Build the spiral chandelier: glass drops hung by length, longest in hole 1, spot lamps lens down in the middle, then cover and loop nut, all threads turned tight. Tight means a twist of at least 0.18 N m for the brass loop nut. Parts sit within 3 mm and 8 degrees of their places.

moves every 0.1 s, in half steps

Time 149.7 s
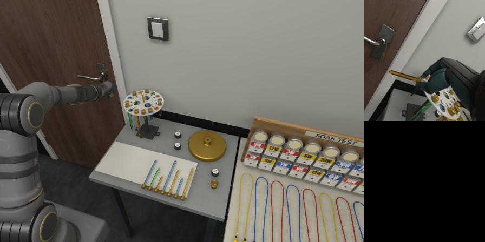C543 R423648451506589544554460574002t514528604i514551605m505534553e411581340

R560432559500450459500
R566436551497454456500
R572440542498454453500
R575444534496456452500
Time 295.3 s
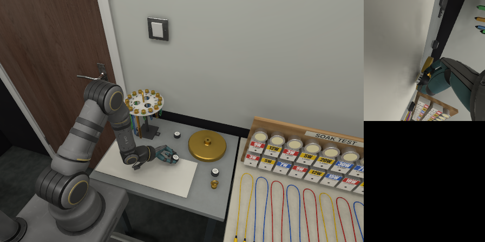C543 R493705403581555477528499596013t507525604i513564605m505538553e444599380

R493506501
hold
hold
hold
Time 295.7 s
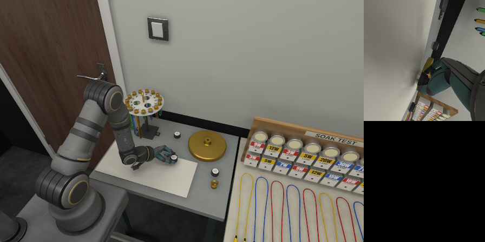C543 R492705404581554477528499596013t506525604i513564605m505538553e444600381

R501500501
hold
hold
hold
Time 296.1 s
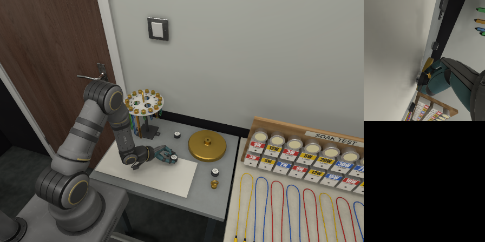C543 R492705404581555477528499596013t506525604i513564605m505538553e444599380

Rt502507499i501492499
R501500499t501503500i500496500
Rt500500499i500501500
Rt500499500
